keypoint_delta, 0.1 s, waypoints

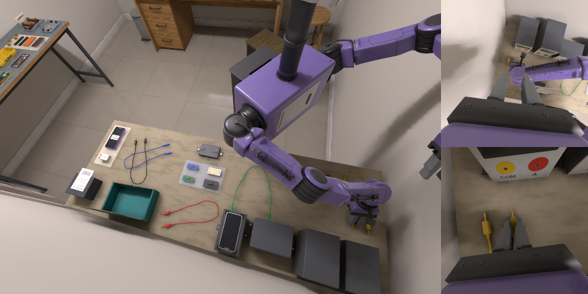R 488 994 102, -7 91 -42, -99 0 15, 12. L 538 594 181, -9 91 -42, -98 0 21, 32. Base. Camera 1851, -9 89 45, 99 10 0

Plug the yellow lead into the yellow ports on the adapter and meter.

R493469500489501503513501499 L503555488 B500500500
